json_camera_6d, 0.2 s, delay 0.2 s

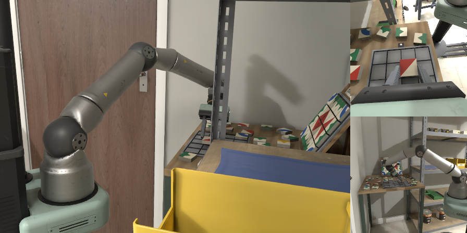R 131 73 1254, -20 90 -39, -96 -10 26, 47. Base. Camera 443, 3 -96 -27
{"arm": {"position": [0.131, 0.073, 1.254], "rotation": [-0.199, -0.427, -0.882, -0.959, -0.099, 0.264], "gripper": 0.047}, "base": [0.000, 0.000, 0.000]}

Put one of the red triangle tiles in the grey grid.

{"arm": {"position": [0.130, 0.086, 1.258], "rotation": [-0.197, -0.427, -0.882, -0.960, -0.099, 0.263], "gripper": 0.037}, "base": [0.000, 0.000, 0.000]}
